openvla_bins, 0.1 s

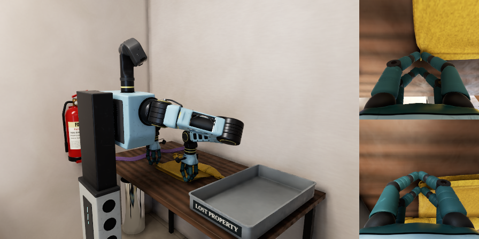R 47 300 1253, -4 98 19, -64 -17 75, 0, tips 18 -6 132, 19 4 133, -19 11 131, -19 -3 132. L -158 258 1482, -1 99 14, 64 12 -76, 0, tips 18 11 132, 19 -5 132, -19 -6 131, -19 5 132. Base. Camera 562, 0 -98 -18

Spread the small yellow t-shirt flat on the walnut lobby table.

129 119 128 132 129 128 0 128 128 128 128 128 128 128 128 128 128 128 128 131 119 128 128 129 124 0 128 128 128 128 128 128 128 128 128 128 128 128 128 128 128
